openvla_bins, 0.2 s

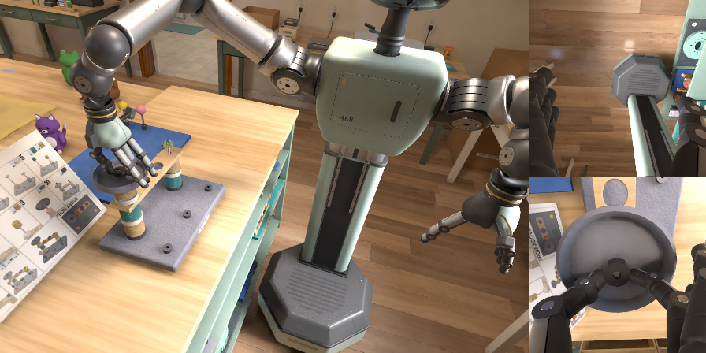R -356 -14 791, -6 78 63, 96 21 -16, 21, tips 0 -21 145, 23 81 144, 0 18 146, -23 84 143. L 419 149 686, -6 77 63, -94 -25 22, 126, tips 0 76 145, 23 -74 147, 0 -74 147, -23 -74 147. Base. Camera 1611, 7 -77 -63

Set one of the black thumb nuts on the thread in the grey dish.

128 128 128 123 190 179 13 128 128 128 128 128 128 128 128 128 128 128 128 128 128 128 128 128 128 255 128 128 128 128 128 128 128 128 128 128 128 128 128 128 128
